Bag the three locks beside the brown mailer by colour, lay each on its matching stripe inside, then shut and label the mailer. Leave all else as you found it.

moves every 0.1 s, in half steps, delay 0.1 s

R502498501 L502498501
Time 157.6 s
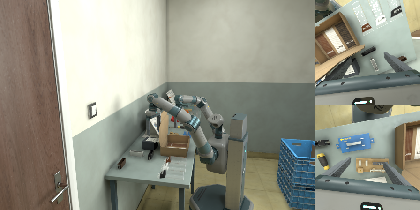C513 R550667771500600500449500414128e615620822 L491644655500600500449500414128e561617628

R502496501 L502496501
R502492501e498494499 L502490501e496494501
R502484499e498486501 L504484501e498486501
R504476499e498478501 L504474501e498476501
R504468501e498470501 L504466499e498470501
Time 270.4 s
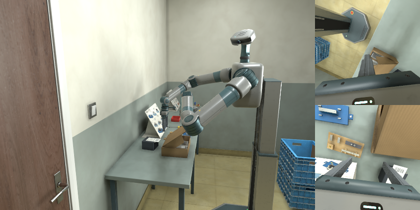C513 R515666737501600499478499403120e584559770 L562634643517597517407522470000e549594551

R484570372 L553488604491566465500e442448661
R499592411 L551504625492560469500e463466684
R516594452 L542516632493550475500e477466682
R523574477 L533518630495538483500e494472669
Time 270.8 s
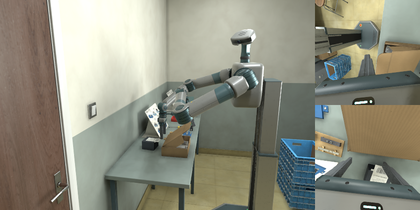C513 R511676714500600500478500403120e575567754 L570631658540592500408540505000e539585576

R522542490 L518518613497524490500e504478638
L509514593
L502510560
R503498497
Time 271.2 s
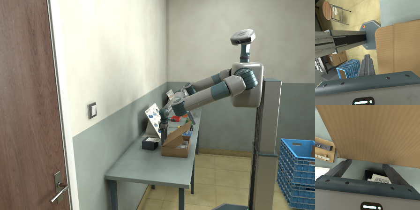C513 R514686712500600500478500403120e575573751 L574634678547588489415548520000e539581601

hold
hold
hold
hold
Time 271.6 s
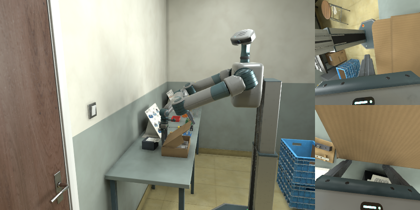C513 R514686712500600500478500403120e575573751 L574635682546588489414548520000e540581605

hold
hold
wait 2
R502496499
hold
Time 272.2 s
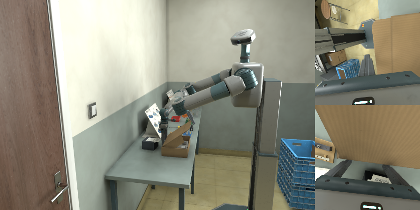C513 R514686712500600500478500403120e575573751 L574635682546588490414547520000e540581605

hold
R501498498
hold
R501498498
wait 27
L492506500
L484518500501500502500
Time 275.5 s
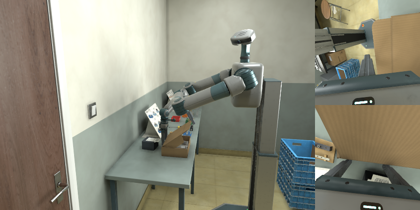C513 R514686712500600500478500403120e575573751 L574635682546588490414547520000e540581604

L485536500502500508500
L496550499504500515500
L507560496506500521500
L515560494506500521500
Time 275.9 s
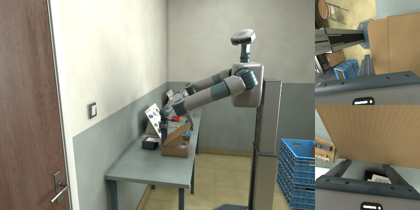C513 R514686712500600500478500403120e575573751 L572640683544589490413545520000e540582604

L515560494505500517500
L511560495503500512500
L503568497503500512500
L492578500502498514500
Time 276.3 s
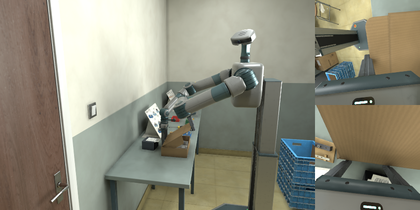C513 R514686712499600500478500403120e575573751 L574650682534594493409535521000e542586603

L476580504502498514500
L458574507501498512500
L442554509
L441534510
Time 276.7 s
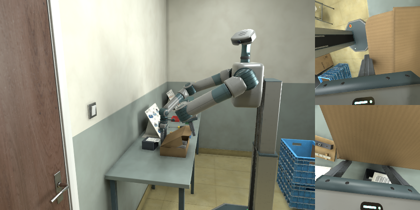C513 R512686713499600500477500403120e575573751 L573662682527596494406528522000e545591602

L458514507
L480498503
L523468494501500498500e490486494
L556430487501500496500
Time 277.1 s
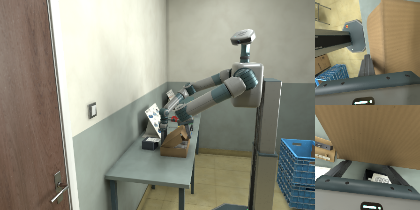C513 R513686712499600500477500403120e575573751 L566666684527596494406527521000e545591604

L560382484499500490500
L539348490496500485500
L489340499497500490500
L445358511499500498520
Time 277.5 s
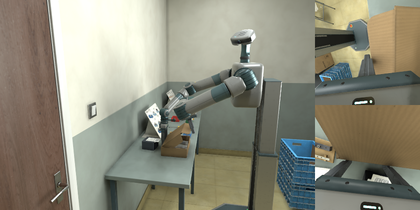C513 R514686712499600500477500403120e575573751 L574651682530595494407531521000e542586602

L402416520501500504500
L380474524499500502540
L405506517498500501540
L446510508500500500540
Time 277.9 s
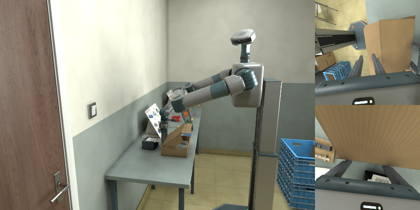C513 R514686712500600500478500403120e575573751 L561635685530595494407531521040e537575605

L484502500501500502540
L499500498501500502540
L503498497501500502528
hold
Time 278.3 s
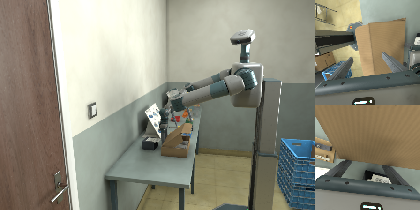C513 R514686712500600500478500403120e575573751 L554636687531595493407531521120e537574606

hold
hold
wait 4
L505530496503500512500
L507562496506500523500
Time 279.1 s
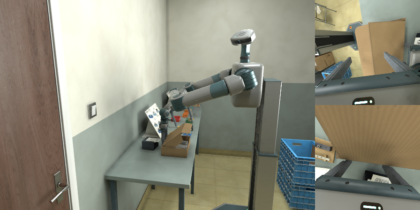C513 R514686712500600500478500403120e575573751 L554636687530595493407531521128e537574606

L511584495507500533500
L512580497509500533500
L514562496e509524494
L517544495503500512500
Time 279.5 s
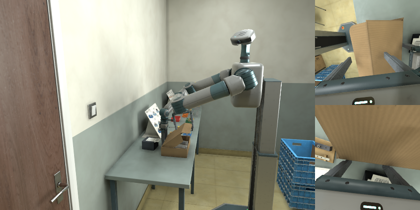C513 R514686712500600500478500403120e575573751 L555648686516599496404516522128e539579604

L517534493503500510500
L521534494504500514500
L521538492505500517500
L517538493505500519500
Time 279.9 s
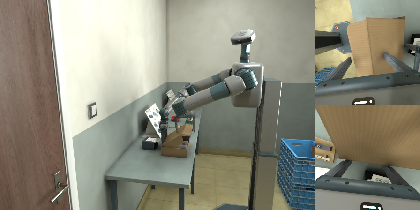C513 R514686712500600500478500403120e575573751 L558655686508600498403508522128e540582603

L513532494504500515500
L509526495504500514500
hold
hold
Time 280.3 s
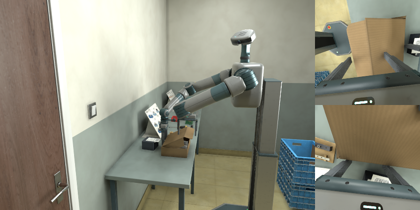C513 R514686712500600500478500403120e575573751 L560660685498600501403497522128e541586602

hold
hold
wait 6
L496502499498500492500
L490504501497500490496
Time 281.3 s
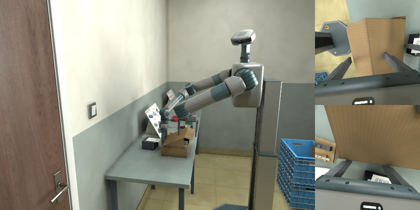C513 R514686712500600500478500403120e575573751 L560661685496600502403495522128e542586602

L486508504499500496500
L486512504502500508500
L486516502505500517500
L484518502504500524500
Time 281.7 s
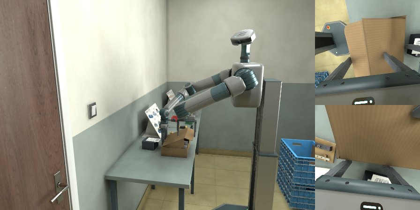C513 R514686712500600500478500403120e575573751 L558662686497600501403497522124e542586603

L482520501505500526500
L480518503505500526496
L480516503506500523500
L480514503506500521492
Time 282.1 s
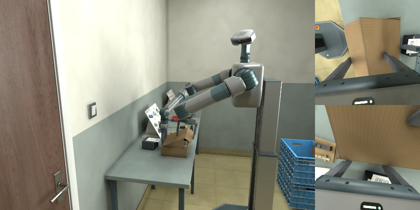C513 R514686712499600500478500403120e575573751 L555666686484599504404483522122e543588603

L478514504506500521500
L478516502503500520490
L476514502503500520490
L478516502504500515490
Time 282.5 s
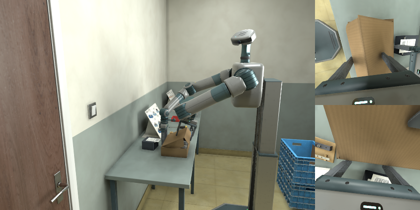C513 R514686712499600500478500403120e575573751 L552667687469595507407469521107e544589604

L478512504504500515500
L484510502503500510490
L488504501499500498491
L498502499496500485500
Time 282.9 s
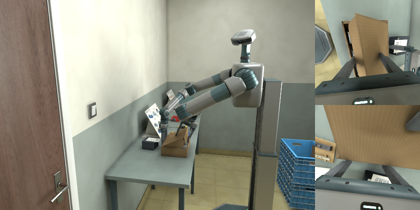C513 R514686712499600500477500403120e575573751 L548668688458590510412457520091e545590605

L499498498495500474500e488480493
L503496497494500471500
L503500497495500474500
hold
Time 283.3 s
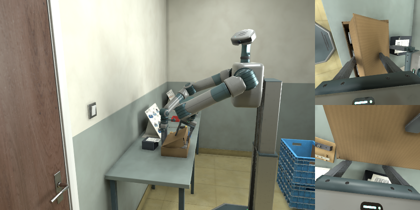C513 R514686712499600500477500403120e575573751 L548667688465593508409464521091e543588605

hold
L501506498
hold
hold
hold
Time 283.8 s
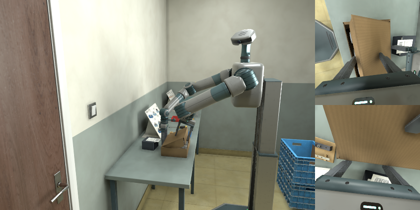C513 R514686712499600500477500403120e575573751 L548667688470595507407469521091e543587604

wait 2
L501512498499500490500
L501516498498500484497
L501520496496500478500
L501518496494500477500
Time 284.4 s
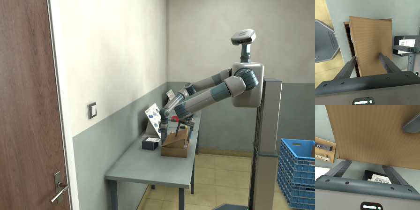C513 R514686712499600500477500403120e575573751 L548668688474596506406473521088e543587604

L503514495495500481500
L503514497497500482500
L503512497498500486500
L503512497499500488500
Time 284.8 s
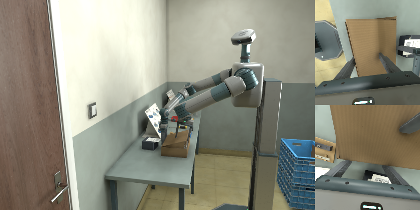C513 R514686712499600500477500403120e575573751 L549670688483598504404482522088e543587604

L501510498497500490500
hold
hold
hold
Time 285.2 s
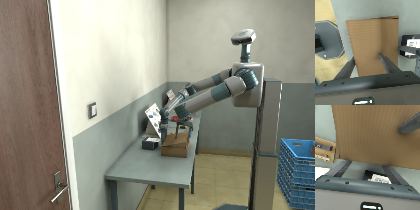C513 R514686712499600500477500403120e575573751 L549671688486599503404485522089e543588604

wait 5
L501504496
L505504495498500494509
L509504494498500492500
L511504495498500492516
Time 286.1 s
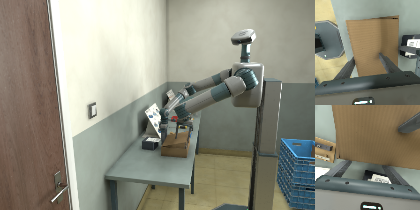C513 R514686712499600500477500403120e575573751 L549671688486599503404486522089e543588604

L511502495498500494500
L512502497500500494503
L514508496499500490500
L512512497498500484500
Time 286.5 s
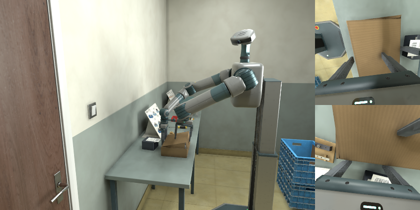C513 R514686712500600500477500403120e575573751 L550671687489599502403489522108e543588604

L512518497496500476500
L510522497495500472500
L510524497494500471500
L508522498495500472503
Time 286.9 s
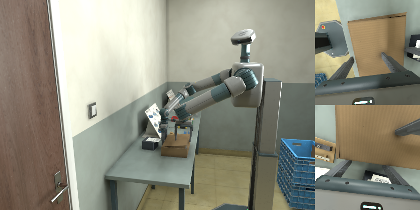C513 R514686712500600500478500403120e575573751 L551674687499600501403499522108e544589604

L508514498
L506508498
L506510498498500494500
hold
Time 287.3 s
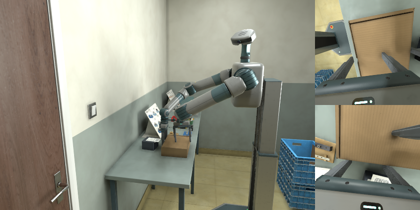C513 R514686712499600500478500403120e575573751 L552675687509600498403509522111e545590605

hold
hold
hold
hold
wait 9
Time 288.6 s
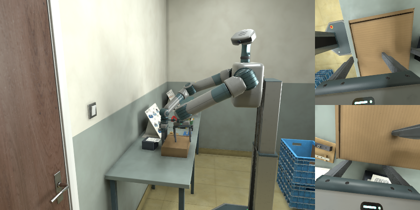C513 R514686712500600500478500403120e575573751 L552675687509600498403509522111e545590605

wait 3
R494470502 L503496497
R491438505500500500460 L503480497499502496460
R497398511500500500460 L498458499500502500460
R516376522500500500460 L490438501505502509460
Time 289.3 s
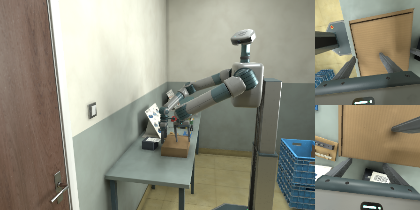C513 R513681712500600500478500403103e575571752 L552674687509600498403510522078e545590605

R546376548500500500460e533420582 L471444502510504530465
R572392574499500498460e553426597 L454462504516506552500
R589416592499500498460e574436606 L439480506518508566500
R596436600499500498461e584452602 L430484511521508571500
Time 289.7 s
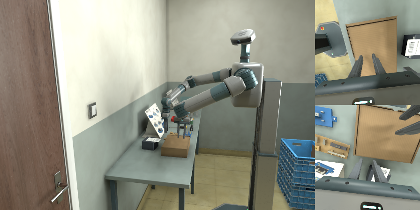C513 R520662720499600500478500403024e580558765 L546666688491600504404490524036e541585603

R586456588 L419486514522510573500e495496491
R569470572 L407486517522510573500e500502494
R545484542 L392490521522510573500e504508499
R522492521 L382494524521508571500e511518503
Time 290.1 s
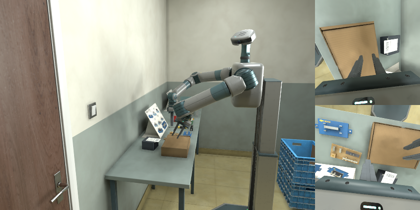C513 R533654735499600499478499403000e594551781 L533665690453587516417450526036e540584601

L385506525519508561500e515526508
R504498499 L397518524515506548500e518528512
L418532520508504529500
L440538516
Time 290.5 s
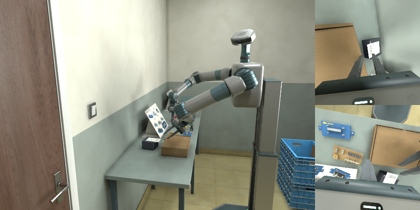C513 R534654736500600500478499402000e596550783 L514666695428565526439424522036e542588601

L463528510
hold
hold
hold
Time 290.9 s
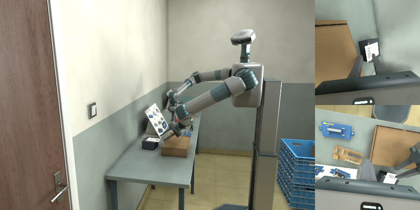C513 R535654737500600500478499403000e596550783 L508671697426562527442421522036e544590604

hold
hold
hold
hold
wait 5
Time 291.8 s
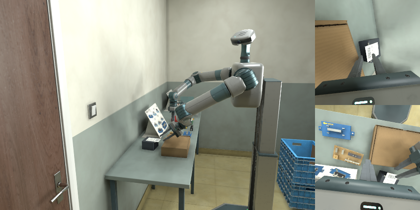C513 R535654736500600500478500403000e596550783 L508671697426562527442421522036e544590604

hold
hold
hold
L501498498
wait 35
L488502501497500490500
L476506504495500483500
L465512509495500483500
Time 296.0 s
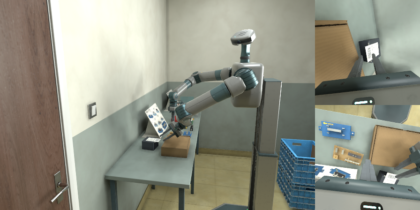C513 R535654736500600500478500403000e596550783 L507671697427563527441422522036e544590604

L468520511497500488500
L472524510498500494500
L477522506
L485514504
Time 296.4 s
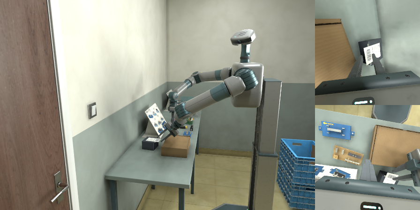C513 R535654736500600500478500403000e596550783 L502674699432569525435428524036e544589606

L494506500500500500464
L499500498
hold
hold
